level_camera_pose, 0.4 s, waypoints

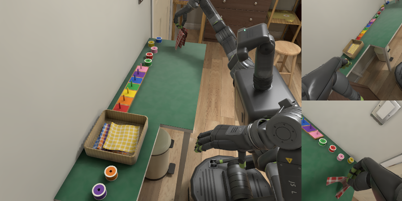R 192 604 1422, 0 100 0, -99 0 16, 0, tips 17 39 124, 21 53 124, 5 50 122, -13 63 122, -28 65 109. L 194 514 352, 0 100 0, 81 0 -59, 96, tips 15 12 123, 21 -106 124, 4 -106 125, -13 -107 122, -28 -104 102. Base. Camera 1598, 0 67 75, 100 1 0
R548651605500600500401500516000t500500500i500500500m500500500r500500500l500500500 L548628338500600500581500441096t500500500i500500500m500500500r500500500l500500500 B500500500

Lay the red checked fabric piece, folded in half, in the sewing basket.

R538650569500600500400500510000t500504499i500497499 L549628338500600500581500441096
